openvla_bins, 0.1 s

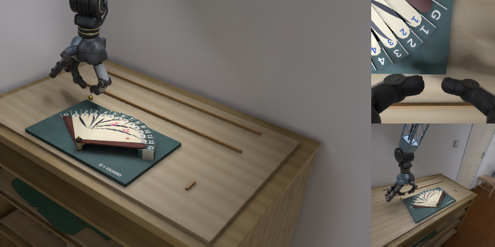R -299 -106 1309, -13 84 53, -81 -40 43, 22, tips 0 -24 157, 30 124 157, 0 21 160, -30 125 157. Camera 1472, 7 -85 -52

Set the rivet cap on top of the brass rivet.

127 125 141 128 128 128 37 128 128 128 128 128 128 128 128 128 128 128 128
